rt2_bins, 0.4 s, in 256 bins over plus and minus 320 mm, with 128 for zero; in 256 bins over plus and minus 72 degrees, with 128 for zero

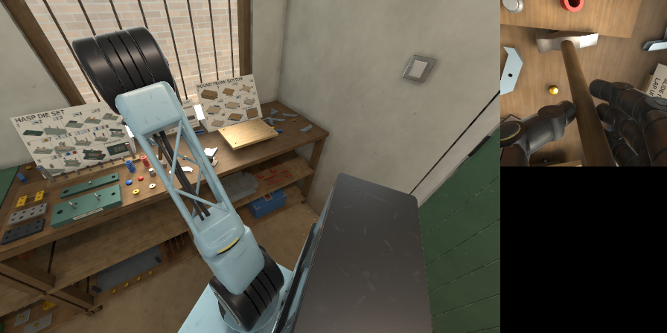R 755 -363 179, 14 -29 -95, 86 -43 26, 21, tips 0 -20 174, 30 14 176, 0 24 178, -30 18 177. Base. Head -61 42. Camera -20 130 691, 36 -65 -67, -88 -48 0

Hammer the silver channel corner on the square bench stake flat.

0 128 128 128 139 135 133 245 128 128 128 128 128 128 128 128 128 128 128 128 128 128 128 128 128
